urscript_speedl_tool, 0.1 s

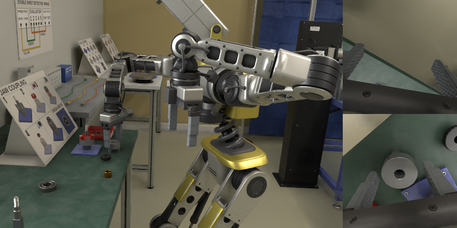R -205 493 1299, 0 100 0, -40 0 -92, 72. L 38 278 811, 0 100 0, 36 0 -93, 110. Base. Camera 1322, 1 28 96, 100 -5 0

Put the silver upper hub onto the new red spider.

speedl(in_tool([-0.002, 0.006, 0.014, 0.00, 0.00, 0.00]), a=5) # right
rq_move(89) # right
speedl(in_tool([0.000, 0.000, 0.000, 0.00, 0.00, 0.00]), a=5) # left
rq_move(0) # left
set_base([0.000, 0.000, 0.00])
